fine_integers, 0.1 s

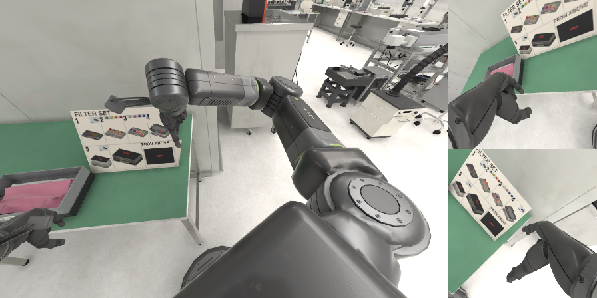R 447 -119 317, 1 0 -100, 98 -21 1, 96, tips 15 -13 123, 24 106 124, 7 106 125, -10 41 66, -21 39 59. L 390 259 192, 0 0 -100, -100 0 0, 22, tips 15 -21 124, 15 -73 125, 7 -44 74, -10 -40 66, -21 -39 60. Base. Head -35 48. Camera 57 -41 641, 54 -39 -74, -57 -82 0
44700,-11937,31680,24339,19762,46,9600,1548,-1266,12288,2364,10582,12427,667,10650,12490,-1025,4057,6561,-2115,3928,5939,38952,25949,19204,22173,-22249,21,2204,1494,-2114,12410,1511,-7274,12529,665,-4361,7366,-968,-4034,6552,-2119,-3917,5964,0,0,0,-6117,8387

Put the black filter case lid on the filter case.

44626,-12083,31699,24343,19764,50,9600,1550,-1267,12304,2409,10539,12407,673,10671,12487,-1032,4057,6491,-2158,3932,5951,38880,25821,19257,22181,-22259,-1,2224,1492,-2125,12411,1479,-7327,12570,664,-4367,7383,-970,-4037,6567,-2070,-3945,5868,760,-4914,955,-6113,8387
